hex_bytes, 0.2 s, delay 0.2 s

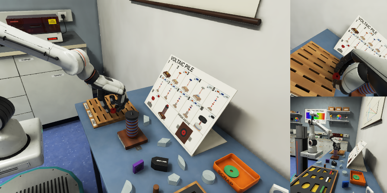R -140 509 729, 1 100 0, 91 0 42, 23, tips 22 43 177, 34 87 178, 9 87 177, -14 57 86, -30 57 77. Camera 576, 1 52 86, 100 -2 0

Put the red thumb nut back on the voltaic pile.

66E8236E1808800622F0F80081E7FA8017F07F28017F27F27F980F7F27FC8077F4
